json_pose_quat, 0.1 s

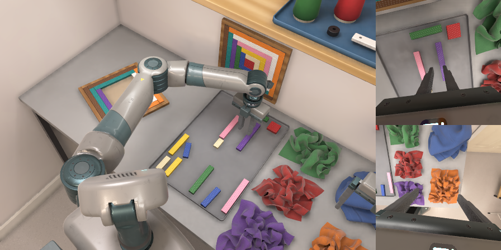R 521 -335 282, 0 0 -100, 0 -100 0, 128. L 680 151 62, -1 0 -100, 6 -100 0, 31. Camera -31 -240 1172, 42 41 -81, 70 -72 -1
{"right": {"position": [0.521, -0.335, 0.282], "rotation": [0.000, -1.000, 0.000, 0.001], "gripper": 0.128}, "left": {"position": [0.680, 0.151, 0.062], "rotation": [0.001, -1.000, -0.031, 0.004], "gripper": 0.031}}

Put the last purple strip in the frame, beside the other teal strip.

{"right": {"position": [0.520, -0.335, 0.281]}, "left": {"position": [0.689, 0.134, 0.053], "rotation": [0.000, -0.998, -0.060, -0.001]}}
